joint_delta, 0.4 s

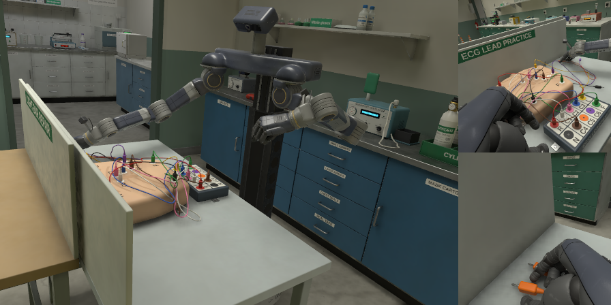R joints 39 55 -65 45 -1 -45 124, 725 -444 14, 70 9 -71, 13 -99 0, 11, tips 15 29 124, 15 65 125, 6 43 74, -10 40 66, -22 39 60. L joints 83 78 -67 84 128 -88 -28, 416 324 259, -18 -50 -85, -75 63 -21, 11, tips 15 -28 125, 15 -65 126, 7 -43 74, -10 -41 66, -21 -39 60. Torso joints 544. Base. Camera 1359 940 590, -74 -58 -33, -64 76 10

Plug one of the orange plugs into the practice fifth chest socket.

R500500500498500501500492t500506501i500493500m500500500r500500499l500500500 L499500500500500500500501t500499500i500500500m500500500r500500500l499500500 B500500500
